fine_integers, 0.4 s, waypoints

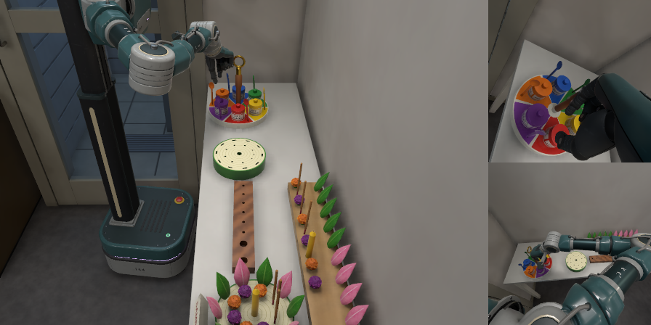R 353 -14 194, 5 1 -100, 22 98 2, 14, tips 15 26 124, 15 67 125, 6 43 74, -10 40 66, -21 39 59. Base. Camera 560 -1229 841, -7 76 -64, 99 10 2
35310,-1380,19377,3359,30755,263,1410,1469,2612,12411,1522,6708,12534,609,4336,7436,-969,4021,6600,-2136,3924,5936,0,0,0

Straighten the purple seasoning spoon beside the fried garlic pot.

35195,-1470,14631,2607,30814,188,1434,1548,2598,12407,1565,6680,12529,602,4349,7459,-970,4024,6614,-2105,3920,5952,-6,-7,0
